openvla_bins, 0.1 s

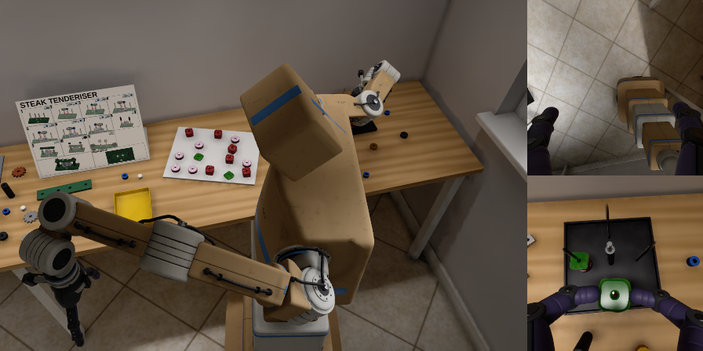R 376 -295 1801, -7 20 98, 99 -10 9, 29, tips 0 -23 130, 0 22 131. L -378 281 948, -1 64 77, -2 -77 64, 126, tips 0 75 146, 0 -74 147. Base. Camera 1336, 1 -64 -77

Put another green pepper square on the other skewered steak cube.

128 129 129 128 128 128 28 128 128 128 128 128 128 128 128 128 128 128 128 255 128 128 128 128 128 128 128 128 128
